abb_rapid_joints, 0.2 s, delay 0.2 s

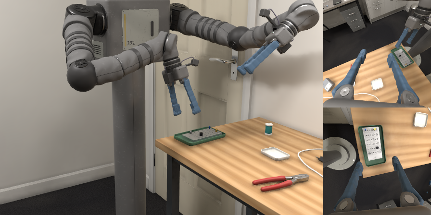R joints 63 28 -75 127 94 -119 -139, 424 -24 111, 29 15 -94, 96 -2 29, 96. L joints 75 7 -28 44 141 -143 142, 641 37 293, -28 -70 -66, -80 55 -24, 70. Camera 1452 -921 522, -76 58 -28, 61 80 0
T_ROB_R: MoveAbsJ [63.2,28.1,-75.5,127.4,94.5,-119.1,-139.1], vmax, fine, tool0;
T_ROB_R: g_MoveTo 96.5;
T_ROB_L: MoveAbsJ [75.1,7.3,-27.6,43.9,140.6,-143.5,141.5], vmax, fine, tool0;
T_ROB_L: g_MoveTo 69.7;

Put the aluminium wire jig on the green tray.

T_ROB_R: MoveAbsJ [61.3,32.3,-74.5,137.7,86.8,-118.3,-137.2], vmax, fine, tool0;
T_ROB_R: g_MoveTo 100.2;
T_ROB_L: MoveAbsJ [75.2,7.3,-27.6,43.8,140.6,-143.5,141.5], vmax, fine, tool0;
